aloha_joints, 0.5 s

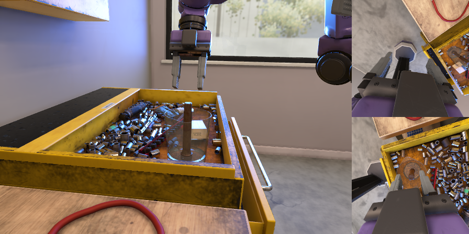R joints 161 -3 -38 104 60 -77 -76, 470 -406 223, 24 24 -94, 70 -71 0, 49. L joints 142 -14 39 42 28 -123 79, 526 -27 351, 0 0 -100, 0 -100 0, 94. Torso joints 719. Camera 795 33 307, -53 -80 -30, -84 55 2
[2.474, -0.237, 0.681, 0.740, 0.493, -2.149, 1.382, 1.00, 2.809, -0.060, -0.670, 1.815, 1.042, -1.336, -1.331, 0.52, 0.719]

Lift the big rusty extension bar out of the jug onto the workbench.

[2.473, -0.238, 0.681, 0.738, 0.494, -2.151, 1.383, 1.00, 2.749, -0.024, -0.644, 1.877, 1.043, -1.190, -1.453, 0.52, 0.719]
